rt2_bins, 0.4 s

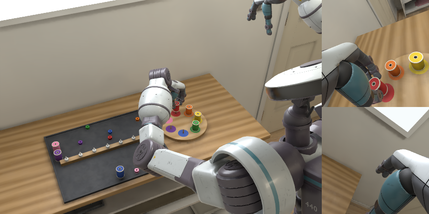R 695 -401 531, 0 0 -100, 99 -14 0, 119, tips 21 -14 152, 30 130 154, 6 130 155. L 855 -88 86, 0 1 -100, -41 91 1, 24, tips 21 -36 153, 34 -80 154, 9 -81 154. Camera -356 694 1272, 66 -38 -64, -49 -87 1

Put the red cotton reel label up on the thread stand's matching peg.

0 128 128 128 128 128 128 0 128 128 128 128 128 128 128 128 128 128 128 113 128 128 128 235 128 128 127 128 128 128 128 128 128
